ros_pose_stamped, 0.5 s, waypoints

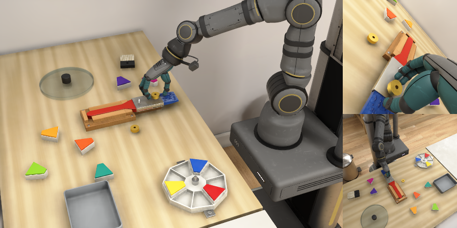R 398 -175 50, -1 0 -100, 99 -11 -1, 36, tips 13 15 104, 18 64 105, 4 64 105. Base. Camera 733 853 843, -27 -73 -63, -94 35 0
pose: {position: {x: 0.3979, y: -0.1747, z: 0.0503}, orientation: {x: -0.746, y: -0.666, z: 0.004, w: 0.004}}
gripper: {position: 0.0365}
thumb: {thumb_x: 0.0128, thumb_y: 0.0150, thumb_z: 0.1041}
index: {index_x: 0.0183, index_y: 0.0643, index_z: 0.1053}
middle: {middle_x: 0.0036, middle_y: 0.0638, middle_z: 0.1049}
base: {forward: 0.0000, left: 0.0000, turn_left: 0.000}

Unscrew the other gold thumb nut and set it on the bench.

pose: {position: {x: 0.3999, y: -0.1746, z: 0.0513}, orientation: {x: -0.946, y: -0.325, z: 0.000, w: 0.001}}
gripper: {position: 0.0366}
thumb: {thumb_x: 0.0130, thumb_y: 0.0153, thumb_z: 0.1041}
index: {index_x: 0.0182, index_y: 0.0644, index_z: 0.1052}
middle: {middle_x: 0.0037, middle_y: 0.0634, middle_z: 0.1048}
